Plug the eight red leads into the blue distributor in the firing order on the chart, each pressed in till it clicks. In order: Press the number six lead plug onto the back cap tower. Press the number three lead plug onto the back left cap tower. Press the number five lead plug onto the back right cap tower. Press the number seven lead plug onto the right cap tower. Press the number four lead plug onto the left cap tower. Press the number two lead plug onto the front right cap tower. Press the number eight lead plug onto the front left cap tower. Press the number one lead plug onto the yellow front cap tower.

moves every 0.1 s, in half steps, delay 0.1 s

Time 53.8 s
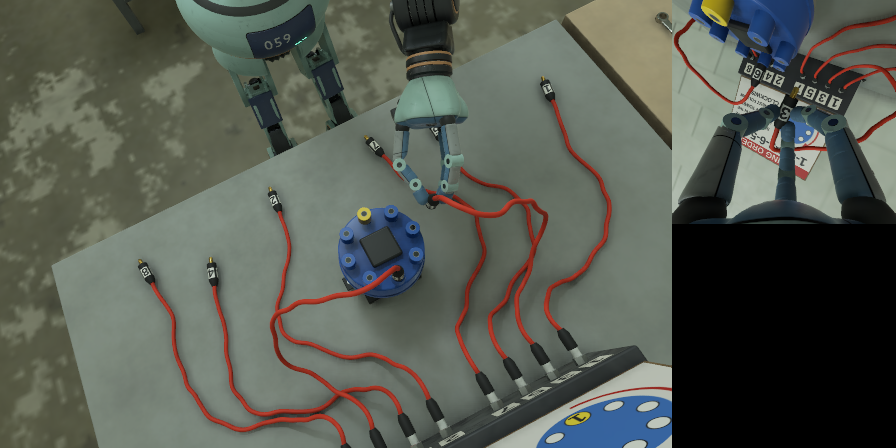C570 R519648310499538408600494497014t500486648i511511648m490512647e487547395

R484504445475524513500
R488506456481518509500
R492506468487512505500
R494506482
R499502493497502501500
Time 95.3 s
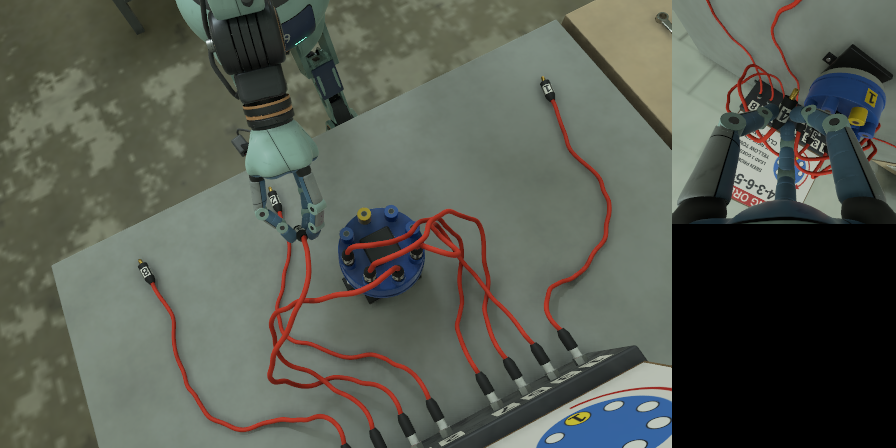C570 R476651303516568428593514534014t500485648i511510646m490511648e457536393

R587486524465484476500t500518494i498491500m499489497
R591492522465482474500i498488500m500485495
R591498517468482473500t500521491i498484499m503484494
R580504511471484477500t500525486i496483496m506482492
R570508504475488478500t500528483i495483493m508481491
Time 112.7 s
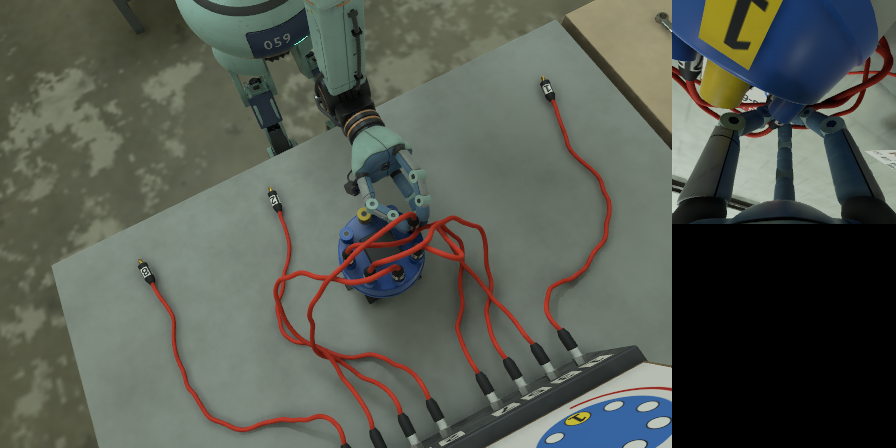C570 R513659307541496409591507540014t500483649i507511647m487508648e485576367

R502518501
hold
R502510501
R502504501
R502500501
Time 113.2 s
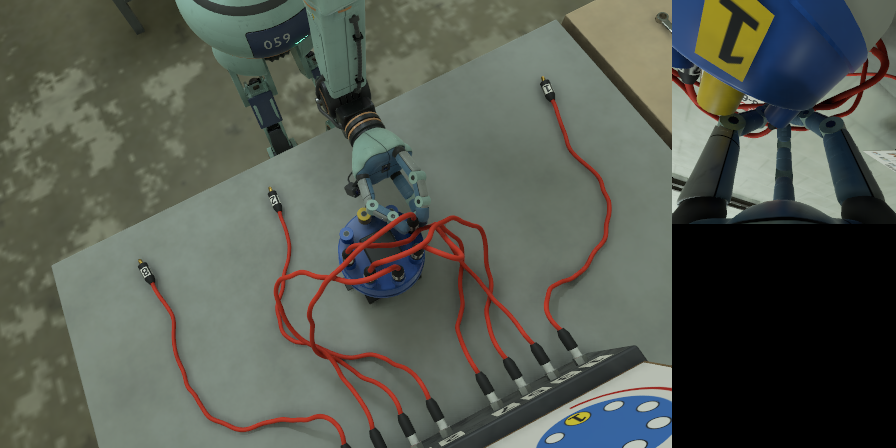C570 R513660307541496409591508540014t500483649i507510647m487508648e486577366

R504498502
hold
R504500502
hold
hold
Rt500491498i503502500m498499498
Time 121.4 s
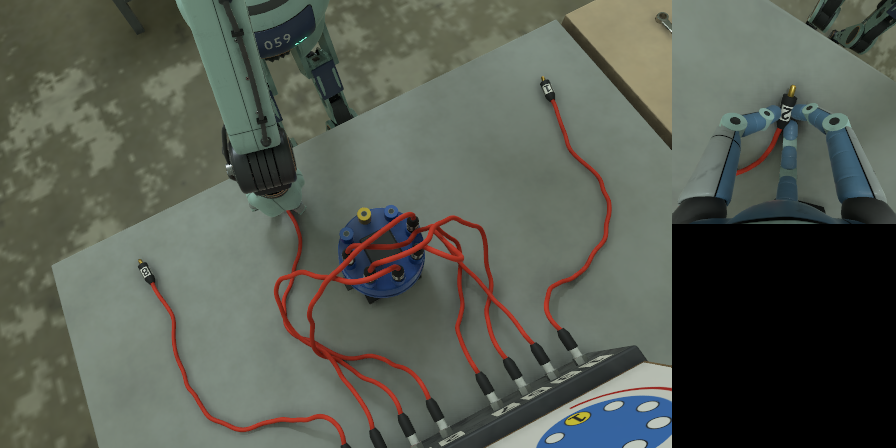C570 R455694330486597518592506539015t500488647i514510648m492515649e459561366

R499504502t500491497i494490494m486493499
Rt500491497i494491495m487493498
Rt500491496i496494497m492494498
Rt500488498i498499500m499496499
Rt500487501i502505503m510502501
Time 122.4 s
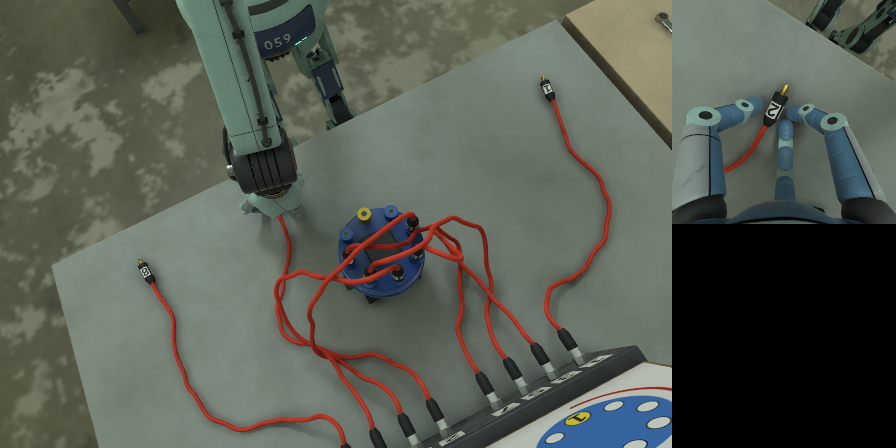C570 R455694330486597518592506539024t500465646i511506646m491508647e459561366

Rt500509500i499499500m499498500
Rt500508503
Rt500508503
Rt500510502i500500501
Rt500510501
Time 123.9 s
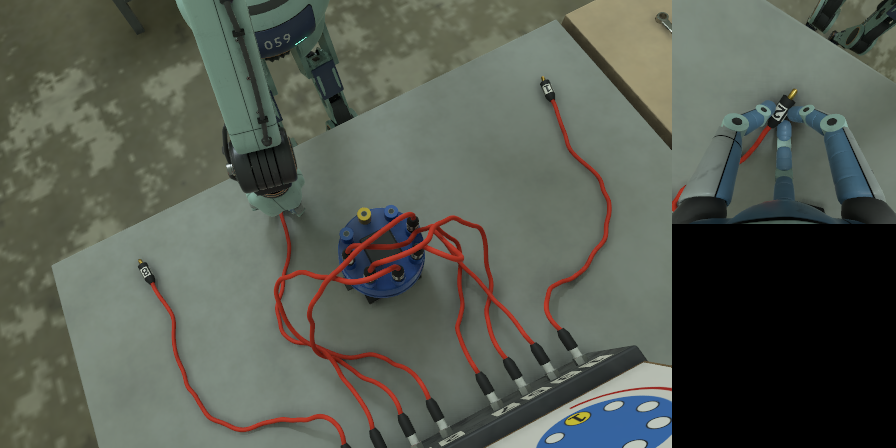C570 R455694330486597518592506539014t500480652i510508647m489506647e459561366

R502468501484494497500
R504452500476492496500
R508442497467490495500
R511440494462486492500
R515438491458484491500
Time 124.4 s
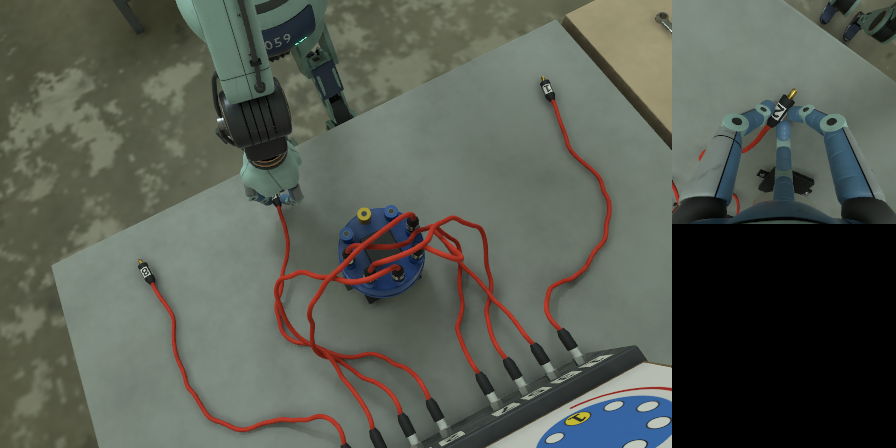C570 R457683329489599496589512544014t500479653i510507647m489506647e458550376

R517440490457486488500
R520444489456486486500
R521448487458486482500
R524452484459486480500
R526454481458486476500
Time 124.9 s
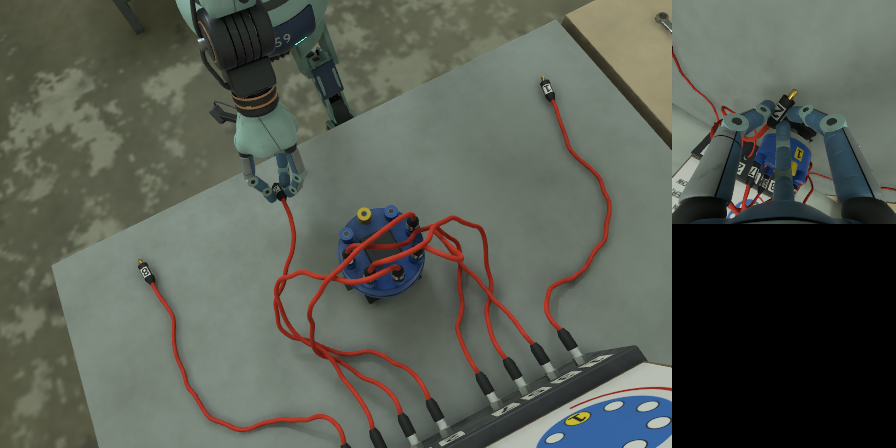C570 R463667325506590456585519550014t500479653i510507646m489505647e455536393

R527454479459486474500
R529458478462486471500
R530462476465484470500
R533468473467484466500i501498500m503501499
R535470469467484464500i502497501m504502499
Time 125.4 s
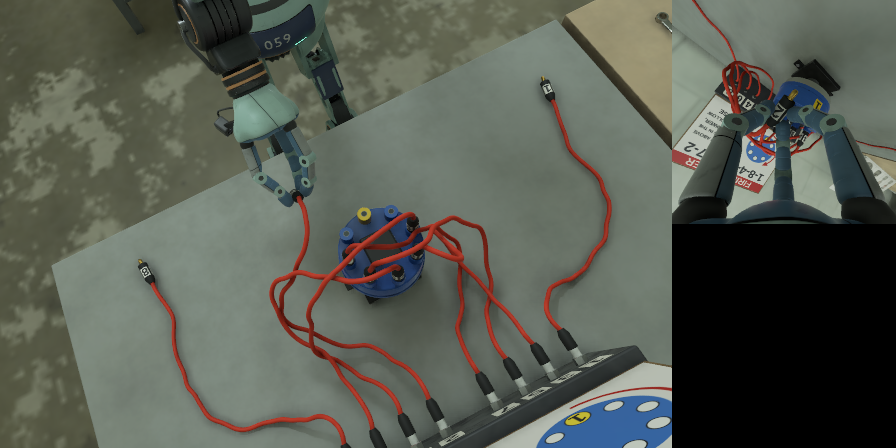C570 R472654318535564432582515556014t500479653i509507646m488505647e452534395

R537476466470484463500i503495501m505502498
R537482464473482462500i502492500m504498498
R535492465477482466500t500503499i500497500m500498500
R531500468482484471500i498502500m498498501
R523502477487490479500t500501500m497499501
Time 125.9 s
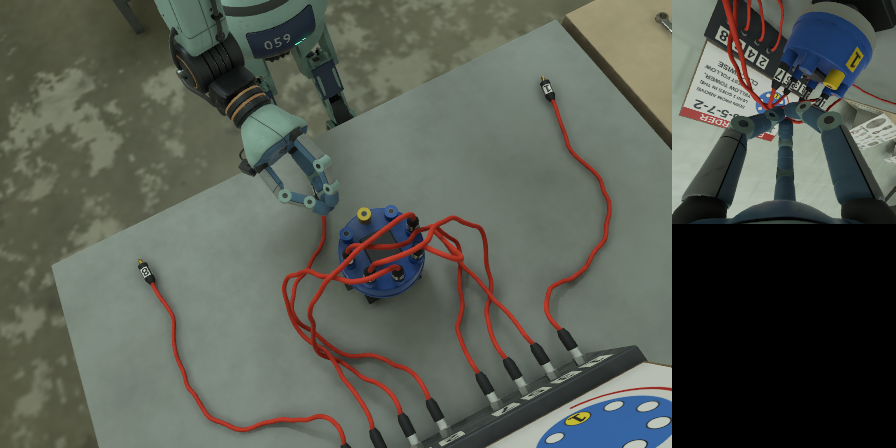C570 R483648309562531428575503566004t500493648i512502647m492506646e449545380

R511502490
R503502499498498499500i499502499
hold
hold
R498500506505504504500t500498499i499499500m501499500
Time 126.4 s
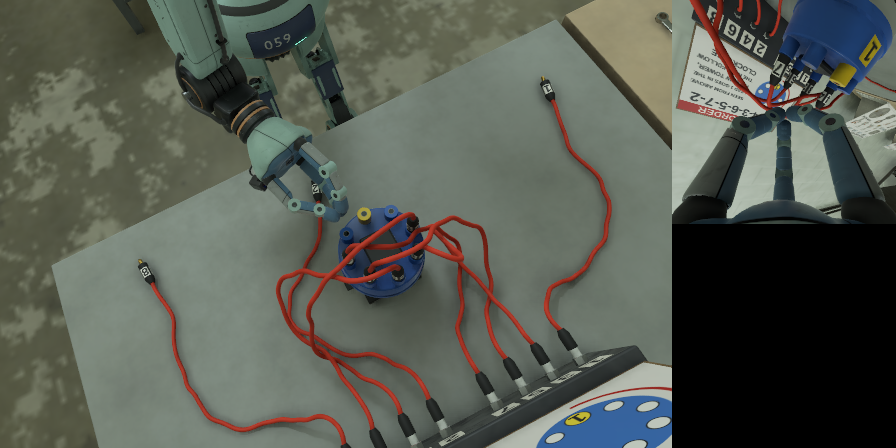C570 R485649307566524429573501569004t500493648i510506646m490506646e448550374

R496502514510506511500t500485498i509505500m491505500
R496504520514510517500t500483498i512507500m488507500
R493508525521514522500t500485499
R493514527527514524500
R492518529529516528500
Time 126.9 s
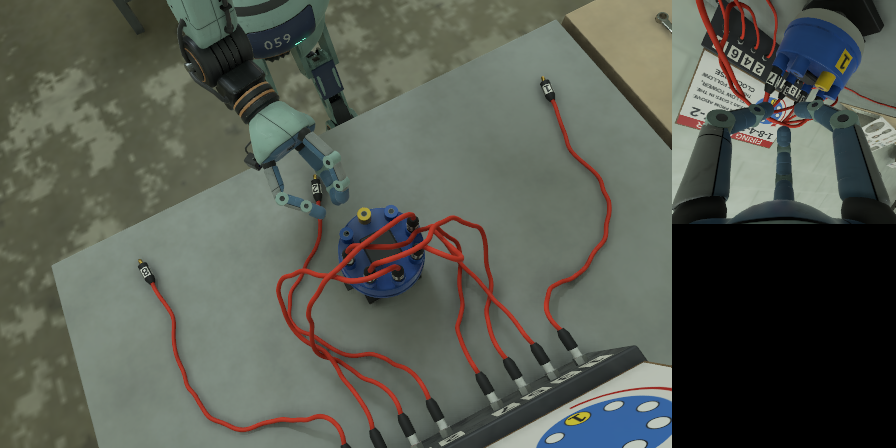C570 R483650312555542428578503562031t500477646i520512646m480512646e451543382

R490522528531518529500i501500500
R492526529533518525500
R493528527535518524500
R492528525536520522500
R492530523537520520500
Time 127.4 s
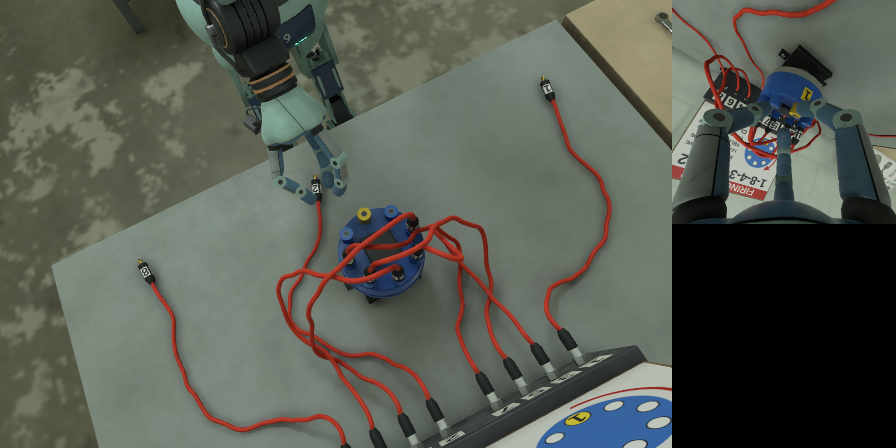C570 R480658320530573439587506550034t500475646i522512646m478513647e456535395

R494532524538520518500
R493532521538520518500
R494534519537520516500
R495536517538520512500
R495536517539522510500
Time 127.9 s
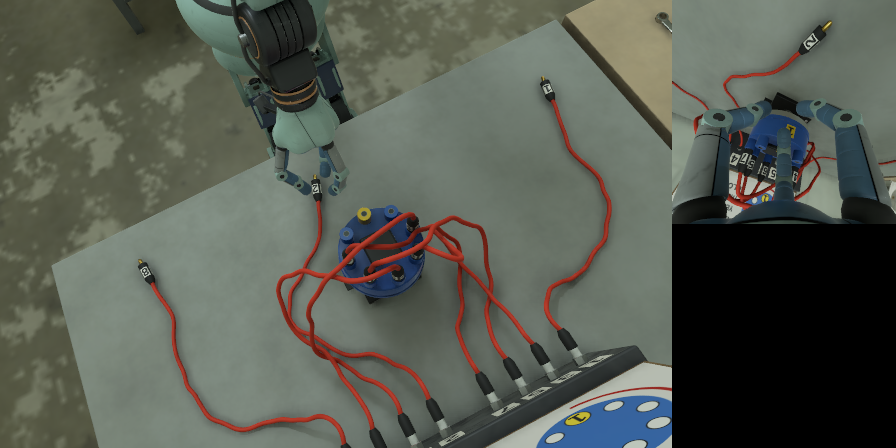C570 R477668327507593464594506534034t500475646i522512646m478513647e460536394

R496538515539522510500
R494538513539520510500
R494542513540520508500
R493544510539522506500
R494544508533520503500
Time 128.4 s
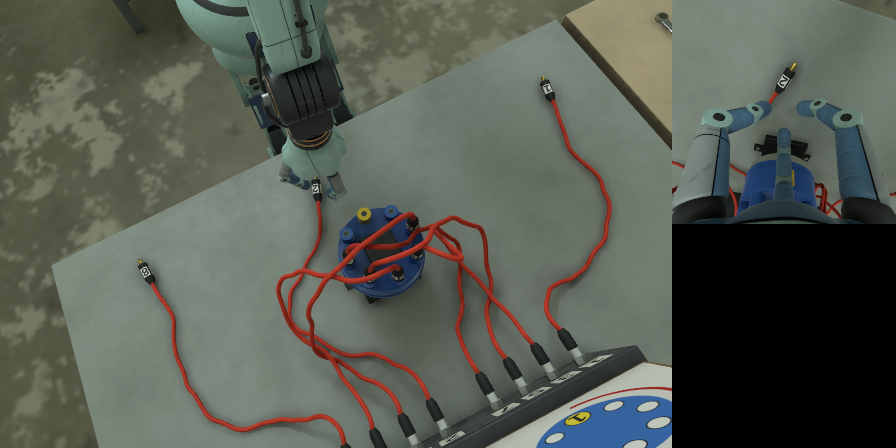C570 R476679332494600501599506516034t500475646i522512646m478513647e464546382

R495542507528516501500
R498538504521510502500
R499534502513504501500
R499520502506502501500
hold
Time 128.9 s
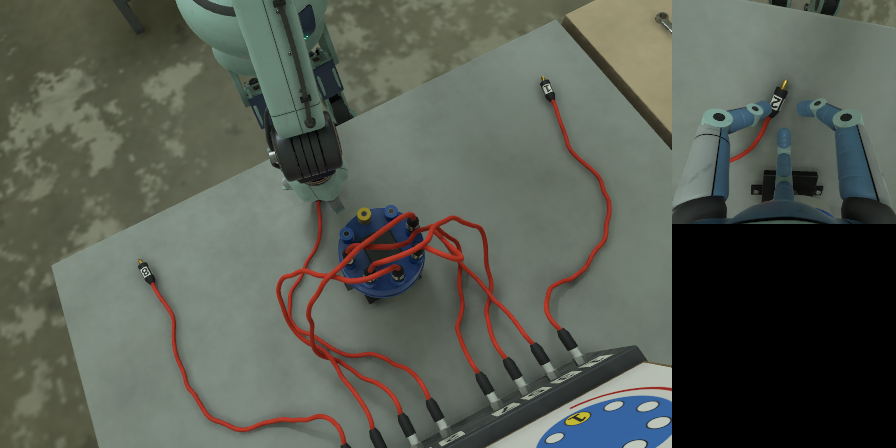C570 R475689334493597522600505506034t500475646i522512646m478513647e466558370

hold
Rt500491500i492496500m508495500
Ri493496501m507496501
Ri492496500m508496500
Ri494497500m506497500
hold
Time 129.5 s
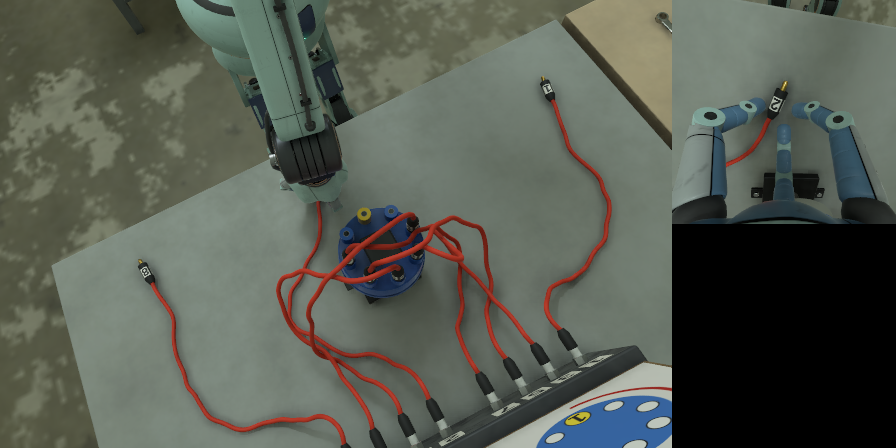C570 R475689334493597523600506506030t500467646i516509647m484509647e466559369

hold
hold
hold
hold
R499508502498488499500
R498516504498480499500
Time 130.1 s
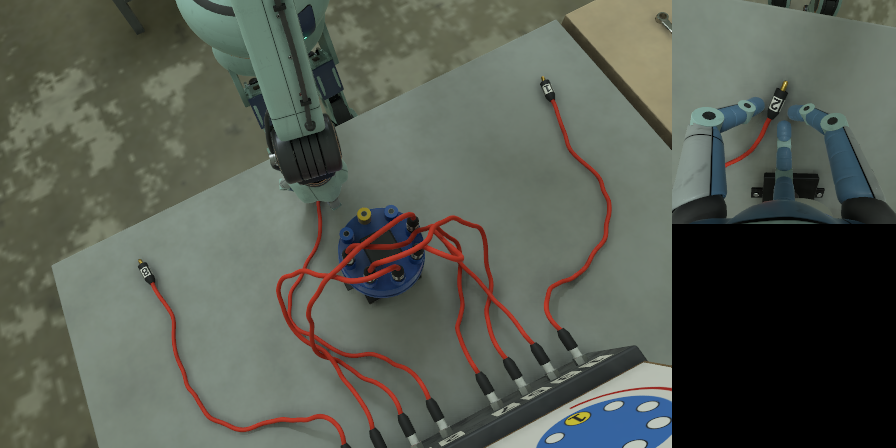C570 R475689333493597522600506507025t500466646i512507647m488507647e466559369

R498520504499486502500
R499520502
R500516500
R500508500
R500504500
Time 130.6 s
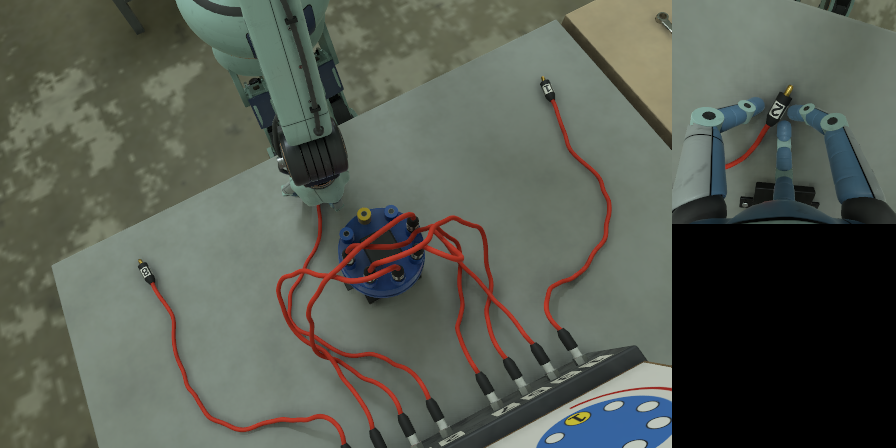C570 R474694334491597521599506516024t500466646i512507647m488507647e467562368

hold
hold
Rt500510501i499499500m501499500
Rt500508503m502498499
Rt500509503
Rt500512501m501499500
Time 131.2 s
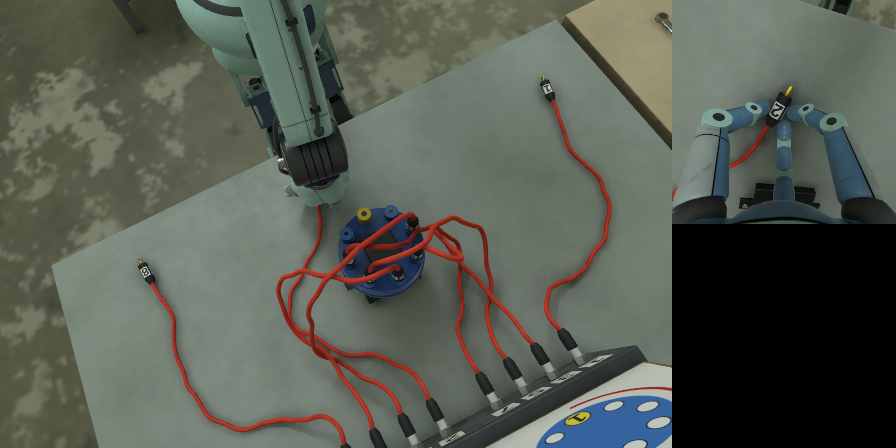C570 R474694334491597521599506516018t500474648i511506647m490506647e468562368

Rt500514499
Rt500516497
Rt500519495
Ri499496499m500496499
Rt500516494i498493498m500492497
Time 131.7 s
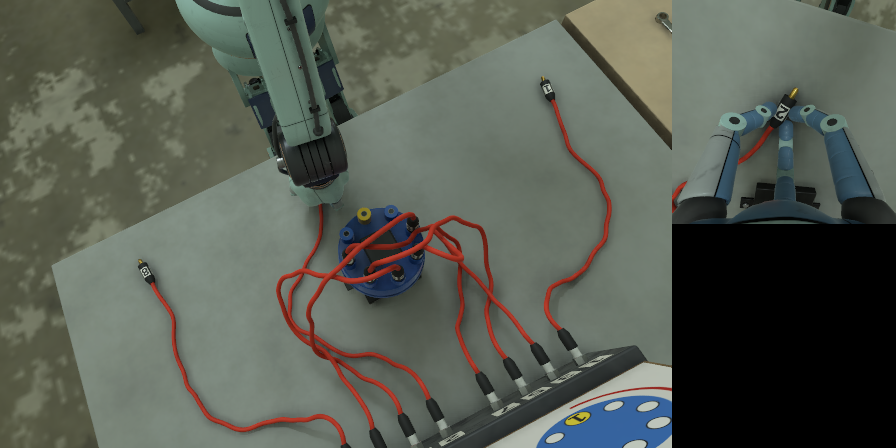C570 R474694334490597521599506516015t500483650i511510648m490510648e467562368

Ri498489497m501488496
Ri498485495m501485494
hold
Rt500516493i499496499m501496500
Rt500525487i499495499m502496501
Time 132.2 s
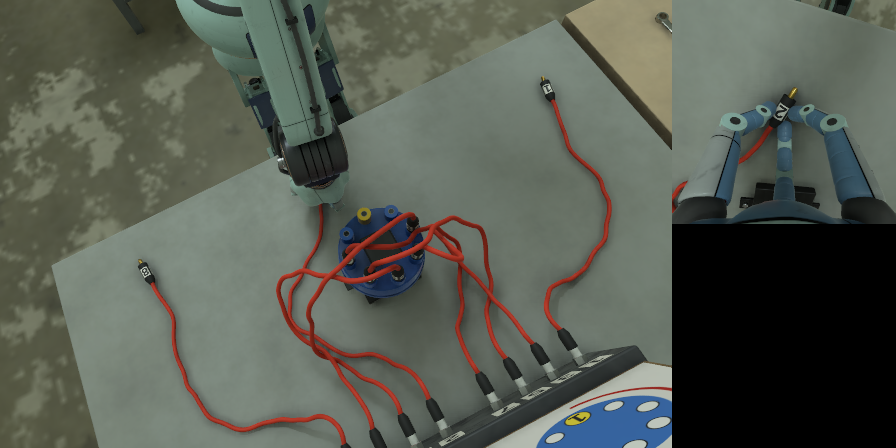C570 R474694334490597521599506516014t500481651i511508647m489507646e468562368

Rt500527485i499493498m503494500
Rt500527484i498489497m503490499
Rt500527483i498484496m503484497
Rt500527483i495482494m505482495
hold
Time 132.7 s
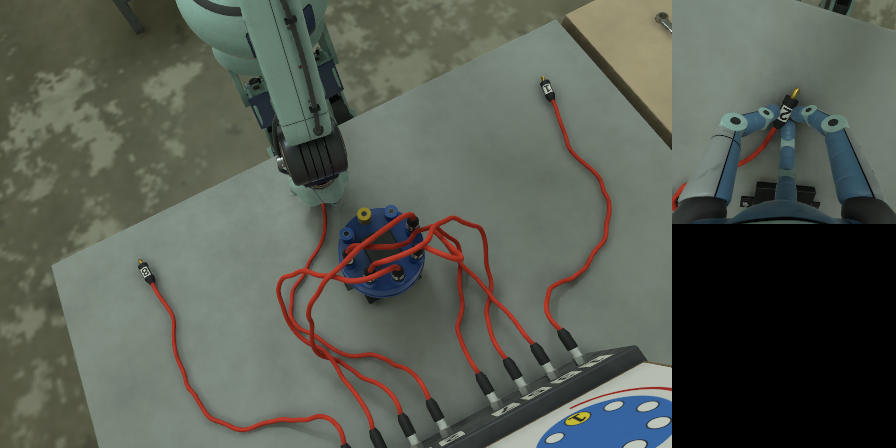C570 R474694334491597521599506516014t500486648i511511648m490512649e467562368

hold
hold
hold
R501486503494496498500
R502470501484492497500
R501454498476488496500
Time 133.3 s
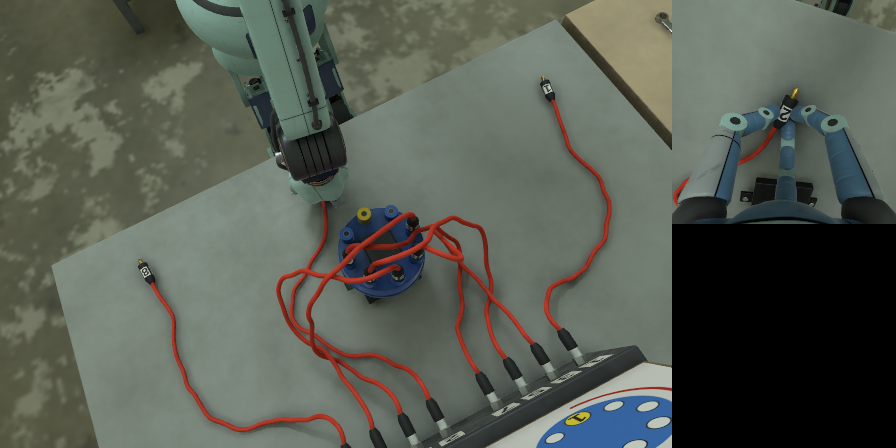C570 R474692334491598517598506517014t500486648i511511648m490512649e467560369

R501446498470484494500
R501442494464482493500
R502440490460480492500
R503442488457480488500
R502446486457480488500
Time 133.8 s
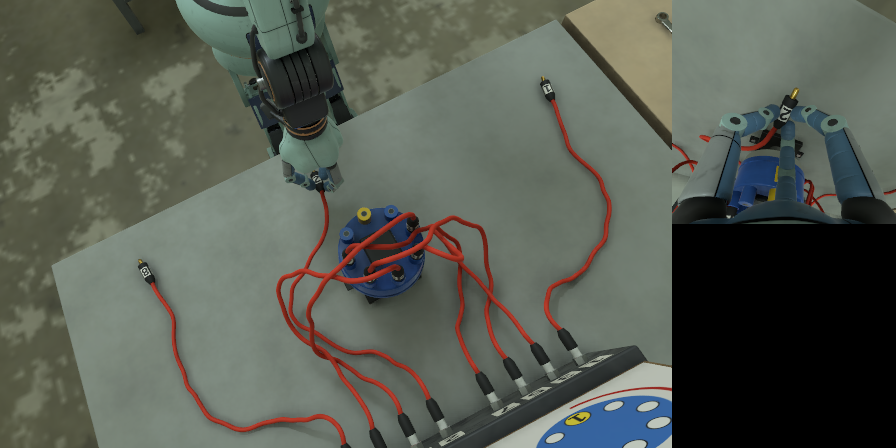C570 R475677331499599483595506531014t500486648i511511648m490512649e464544384

R501448483457480488500
R503450482457480484500t500513495i498492497m498490497
R504454480459482480500t500518493i497488495m495488497
R504454476459482480500i497483493m494488497
R507458473459482478500t500521490i495482493m498486496
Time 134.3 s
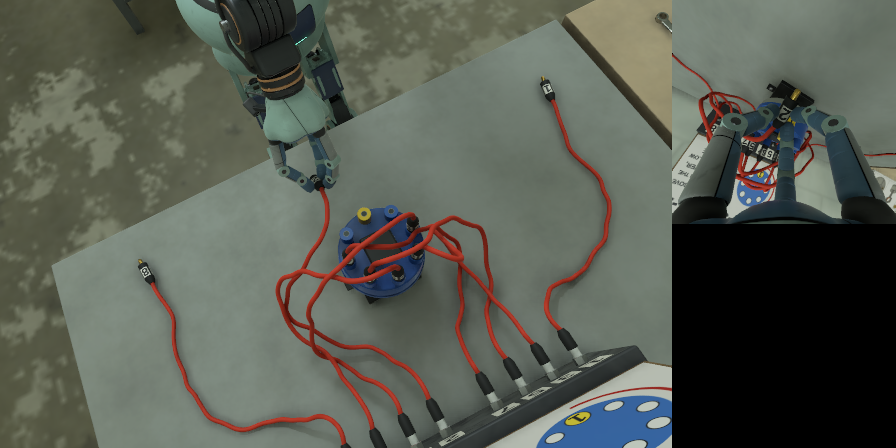C570 R477663325520583448589508546015t500485649i510511647m487511649e457534397

R508460471461482475500t500524487i493481492m503484494
R510464467462482473500t500527484i493482493m508482492
R513468464462482471500
R515474461465482470500
R516480459468480469500t500514493i501491499m509495498
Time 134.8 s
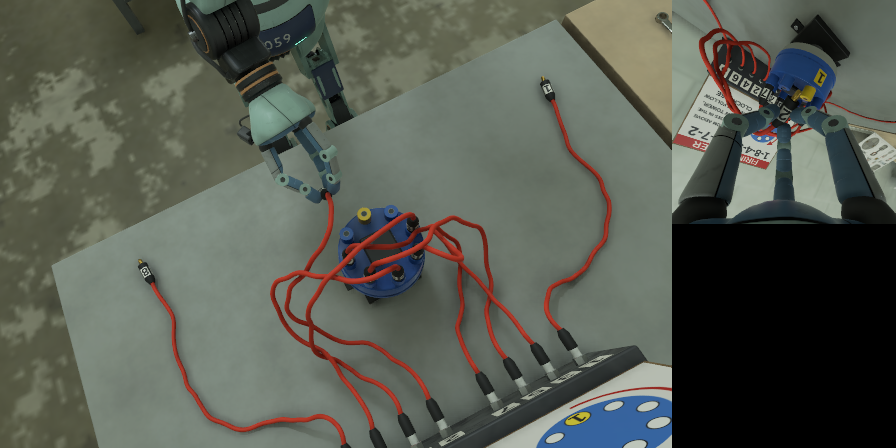C570 R481651316548552429581505558015t500486649i510511647m485509648e453537391

R517488460471482470500t500520488i501486498m510494497
R518496462475484472500t500526484i499485497m510493497
R518502468481486479500t500527483i496483496m510488495
R512506477487490486500t500526483i493481493m509481492
R507504488t500524484i491480492
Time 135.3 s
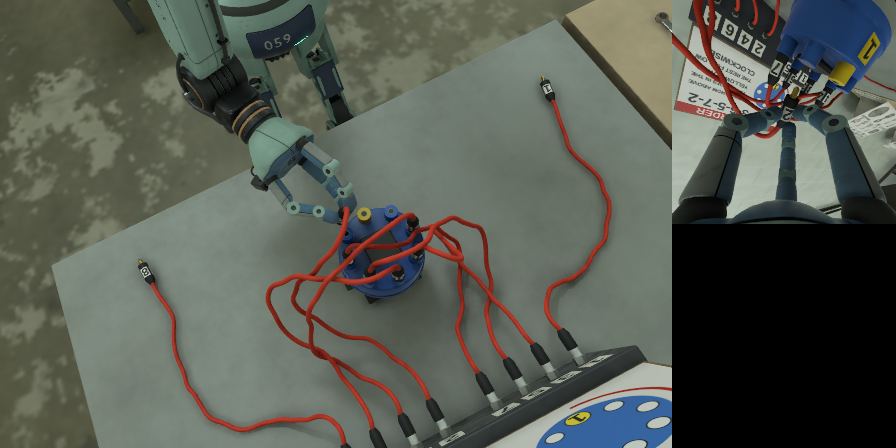C570 R487649307568523430572500570015t500490647i513512649m489515649e448550374

hold
R500500500498500499500
hold
hold
hold
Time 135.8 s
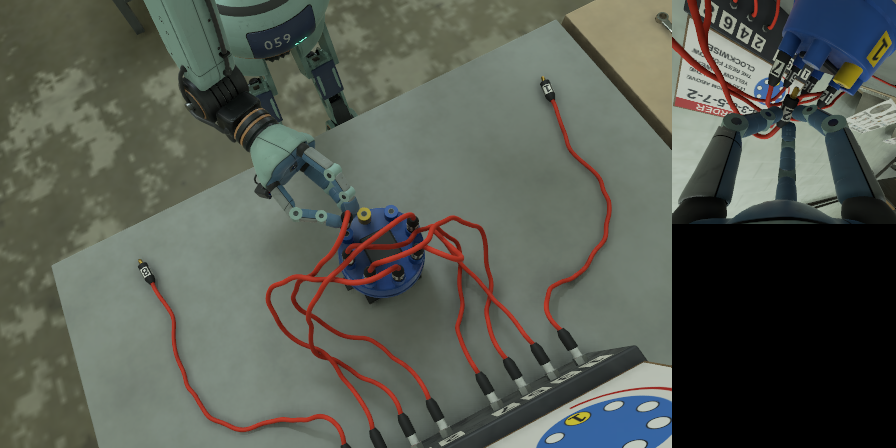C570 R487649306569520431571500571015t500490646i513512649m488514649e448553371

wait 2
R498506499499500493500
R496510498500500485500
R494510499499500482500
R494510499499500482500
R494512499499500482500
